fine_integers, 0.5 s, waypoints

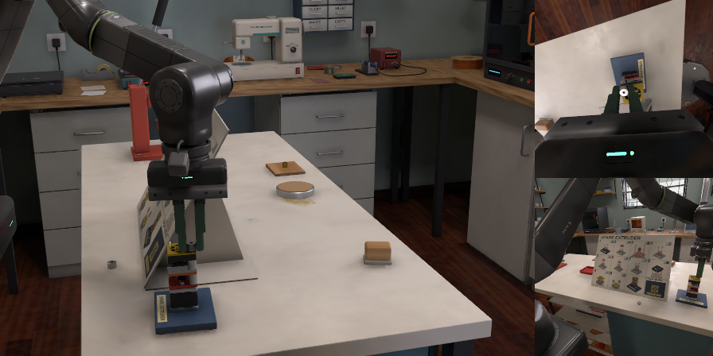R 534 -438 126, 0 0 -100, -100 7 0, 14. Base. Camera 504 -1413 519, 14 95 -29, 99 -15 -2
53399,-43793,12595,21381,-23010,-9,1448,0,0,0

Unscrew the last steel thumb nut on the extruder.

53407,-43776,12594,28465,-13356,85,2948,-5,-16,-1
